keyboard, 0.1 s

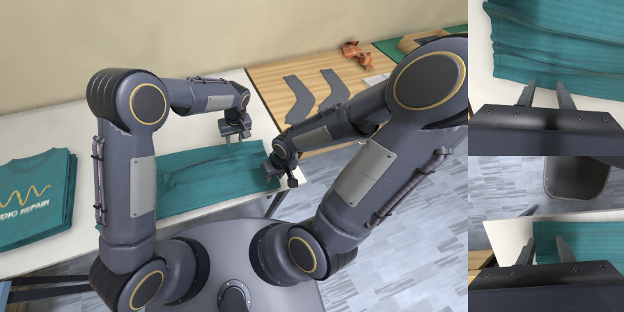R 148 639 292, 0 100 0, -95 0 -31, 40. L 1 598 430, -1 100 0, -95 -1 -31, 39. Base. Camera 689, 0 86 52, 100 0 0

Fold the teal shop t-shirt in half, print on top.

L> d14 f2 w5
